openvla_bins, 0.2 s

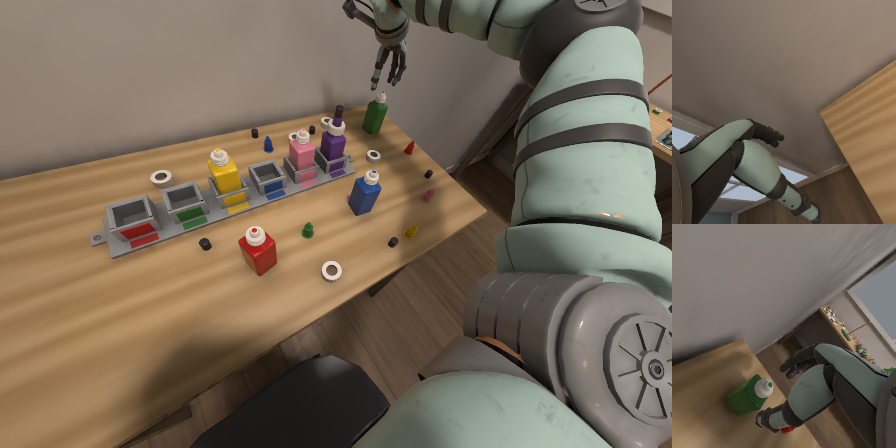R 117 -350 572, -17 54 82, 72 -50 48, 56, tips 13 5 105, 18 74 106, 3 74 105. L -500 58 7, -17 54 82, 75 61 -24, 81, tips 13 10 103, 18 -89 104, 3 -90 105. Base. Camera 406, 17 -54 -83

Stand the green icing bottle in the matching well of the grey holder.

134 124 135 124 134 138 179 128 128 128 128 128 128 128 128 128 128 128 128 128 128 128 255 128 128 128 128 128 128 128 128 128 128 128 128
